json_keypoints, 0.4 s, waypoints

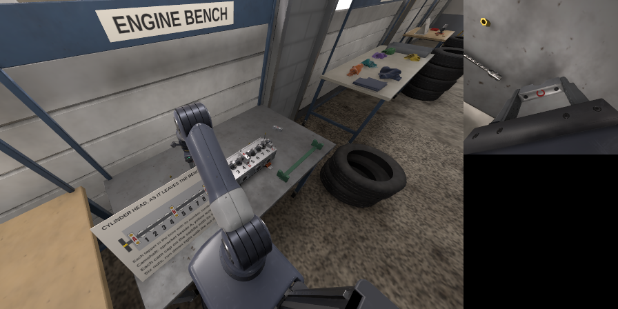R 609 -102 47, 0 0 -100, 84 -54 0, 75. Base. Head -40 48. Camera 3 102 778, 51 -43 -74, -65 -76 0
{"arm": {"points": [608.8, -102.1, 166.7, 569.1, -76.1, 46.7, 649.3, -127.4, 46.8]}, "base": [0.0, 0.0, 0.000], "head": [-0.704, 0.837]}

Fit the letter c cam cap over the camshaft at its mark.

{"arm": {"points": [585.1, -144.6, 243.6, 557.0, -112.8, 123.5, 613.8, -176.8, 123.7]}, "base": [0.0, 0.1, 0.000], "head": [-0.701, 0.837]}
